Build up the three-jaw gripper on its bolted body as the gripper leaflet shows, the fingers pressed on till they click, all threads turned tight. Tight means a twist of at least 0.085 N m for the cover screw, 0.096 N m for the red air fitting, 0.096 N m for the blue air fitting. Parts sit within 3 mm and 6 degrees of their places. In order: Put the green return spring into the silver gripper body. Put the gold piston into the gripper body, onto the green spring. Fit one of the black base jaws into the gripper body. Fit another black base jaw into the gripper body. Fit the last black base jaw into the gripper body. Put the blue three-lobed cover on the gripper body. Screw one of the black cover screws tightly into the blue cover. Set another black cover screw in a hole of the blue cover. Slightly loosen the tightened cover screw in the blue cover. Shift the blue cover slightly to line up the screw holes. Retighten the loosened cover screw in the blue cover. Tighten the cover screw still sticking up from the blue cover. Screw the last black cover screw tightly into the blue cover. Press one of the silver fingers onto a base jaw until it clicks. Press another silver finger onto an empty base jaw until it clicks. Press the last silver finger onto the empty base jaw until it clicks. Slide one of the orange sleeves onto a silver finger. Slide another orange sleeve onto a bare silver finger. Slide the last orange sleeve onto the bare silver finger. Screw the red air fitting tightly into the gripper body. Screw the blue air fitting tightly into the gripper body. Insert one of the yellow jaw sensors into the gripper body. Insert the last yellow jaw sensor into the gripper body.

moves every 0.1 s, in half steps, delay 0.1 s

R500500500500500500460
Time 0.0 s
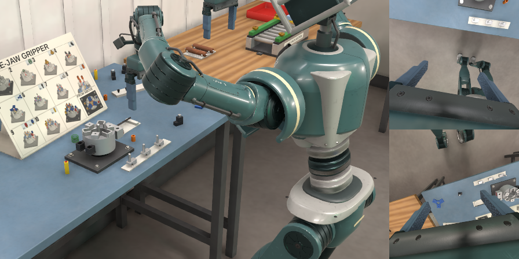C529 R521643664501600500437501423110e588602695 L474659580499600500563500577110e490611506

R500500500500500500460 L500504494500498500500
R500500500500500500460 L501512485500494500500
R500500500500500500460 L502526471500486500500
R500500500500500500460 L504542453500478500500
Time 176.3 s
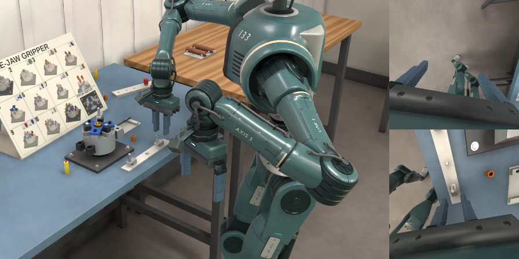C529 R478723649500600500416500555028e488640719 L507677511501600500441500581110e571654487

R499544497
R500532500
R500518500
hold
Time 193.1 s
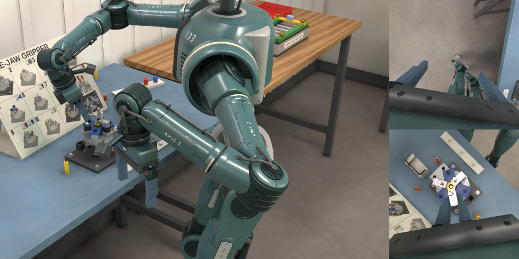C529 R424699628537591518543501410015e440634682 L472677504501600500442500581110e536654480

R497510501
R498508499
R500510500
R500510500
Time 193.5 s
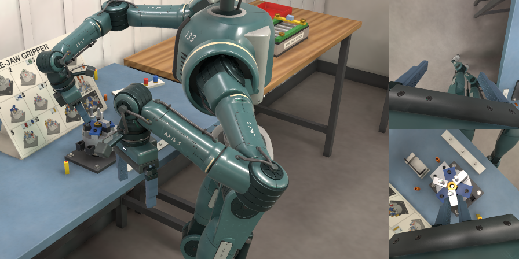C529 R423701628537591519544501410015e440636682 L472677504501600500442500581110e536654480

R500510500
R500508500
R500508500
R500506500
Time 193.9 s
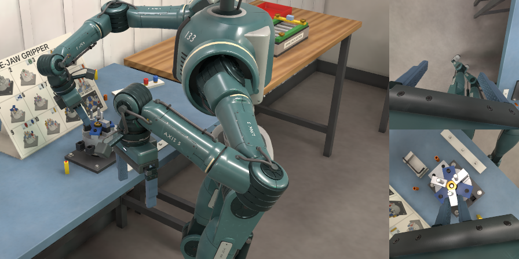C529 R423704628537591519544501410015e440637682 L472677504501600500442500581110e536654480

R500504500
R500502500
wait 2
R500506500
R500508500
R500512500
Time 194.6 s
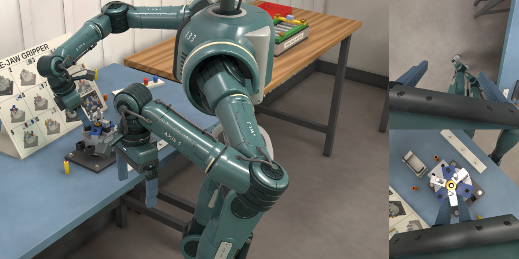C529 R423704628537591519544501410015e440637682 L472677504501600500442500581110e536654480

R500516500
hold
hold
R499510502
R499504502e501494504
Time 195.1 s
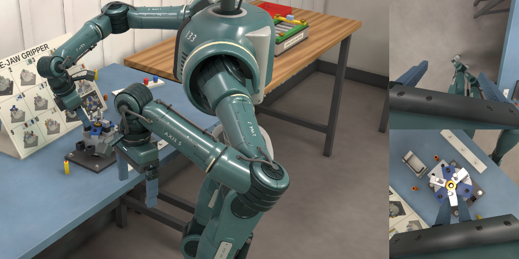C529 R424704628537591519544501410015e440637681 L473677504500600500442500581110e536654480

R500500500
R500496500
hold
hold
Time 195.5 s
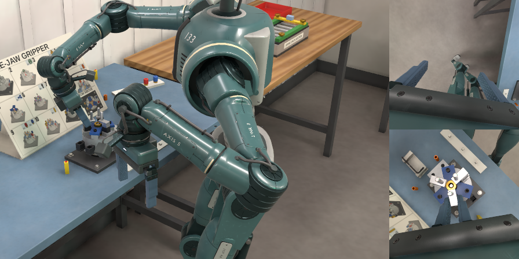C529 R424704628537591519544501410015e440636682 L472677504501600500442500581110e536654480

R500496500500500500510
R500496500500500500507
hold
hold
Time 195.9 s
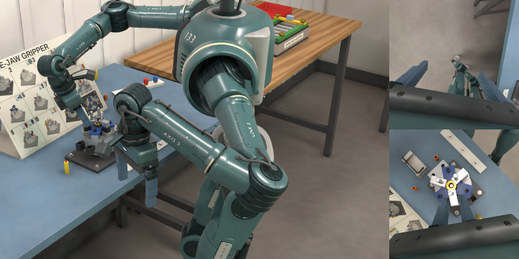C529 R423704628537591518544501410022e440636682 L472677504501600500442500581110e536654480

R500500500
R496492499
R492480497
R484460492
R479442488
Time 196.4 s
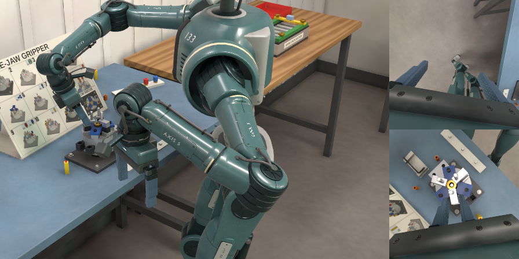C529 R423702628537591518544501410022e440635681 L472677504501600500442500581110e536654480

R477422488
R483414494499500502500
R517434519495502509500
R554464546492504518500
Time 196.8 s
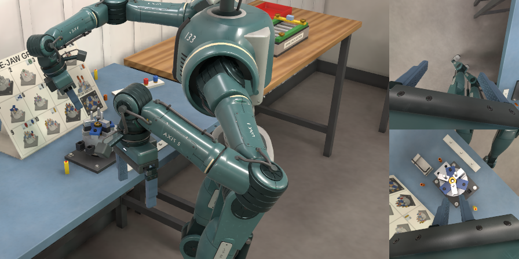C529 R418684626535592518544501410022e441626683 L472677504501600500442500581110e536654480

R576486562488506523500e542476624
R583500567487508525500e555482627
R583522565490508524500
R578544563490506524500
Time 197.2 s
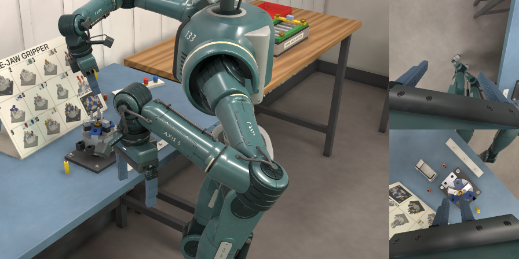C529 R432681638521597510540500408022e448622703 L472677504501600500442500581110e536654480

R566570553491504520500
R553590544493504514500
R538598530497504509500
R530598523497502508500
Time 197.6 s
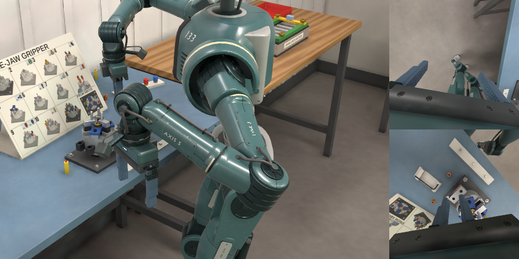C529 R447695650506600502536500407022e461629721 L472677504501600500442500581110e536654480

R523590519497502508500
R516574514498502506500e513530511
R509552510e505516504
R503532503
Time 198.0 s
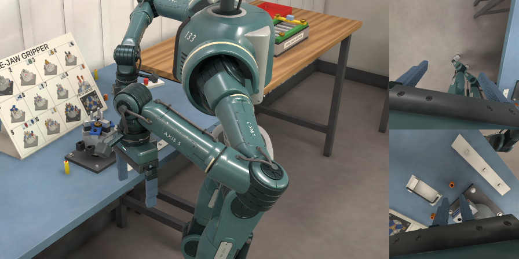C529 R452715654501600500535500406022e465638725 L472677504501600500442500581110e536654480

R500516500
hold
hold
R504510501500500500504
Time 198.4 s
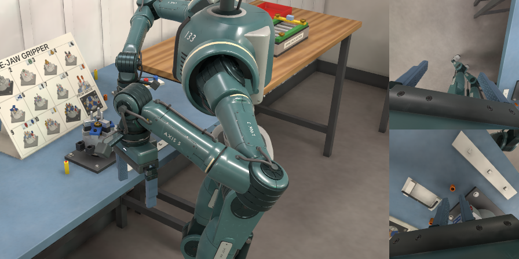C529 R452719654500600500535500406022e465640724 L472677504501600500442500581110e536654480

R507526505
R511548506
R510560508
R507552505
